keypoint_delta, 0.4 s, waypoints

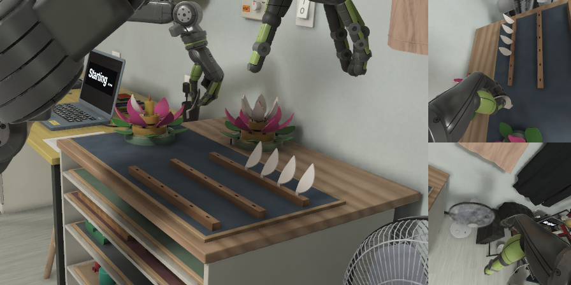R 111 106 680, 0 100 -1, 99 0 17, 96, tips 15 -12 123, 21 106 124, 4 106 125, -13 107 122, -28 104 102. L -31 336 1450, -30 95 10, -90 -31 31, 0, tips 15 -40 124, 24 -53 125, 6 -53 125, -10 -42 57, -22 -42 52. Base. Camera 493, 1 29 96, 100 -4 0

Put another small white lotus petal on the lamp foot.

R500500500 L411477537535503540522502521t501491497i499506498m499506497r500499499l500500500 B500500500
